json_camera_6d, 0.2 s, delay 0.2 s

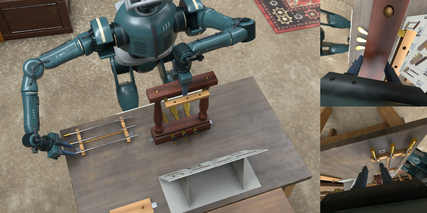R -406 199 1927, 64 27 72, -31 -77 56, 34. L 92 -83 1773, 3 58 81, 31 77 -56, 57. Base. Camera 1750, -2 -58 -82
{"right": {"position": [-0.406, 0.199, 1.927], "rotation": [-0.705, 0.580, 0.408, -0.306, -0.768, 0.563], "gripper": 0.034}, "left": {"position": [0.092, -0.083, 1.773], "rotation": [0.949, -0.271, 0.163, 0.315, 0.769, -0.557], "gripper": 0.057}, "base": [0.000, 0.000, 0.000]}

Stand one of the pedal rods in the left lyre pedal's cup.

{"right": {"position": [-0.409, 0.212, 1.955], "rotation": [-0.709, 0.583, 0.397, -0.315, -0.765, 0.562], "gripper": 0.034}, "left": {"position": [0.092, -0.084, 1.772], "rotation": [0.949, -0.270, 0.164, 0.315, 0.768, -0.558], "gripper": 0.069}, "base": [0.000, 0.000, 0.000]}
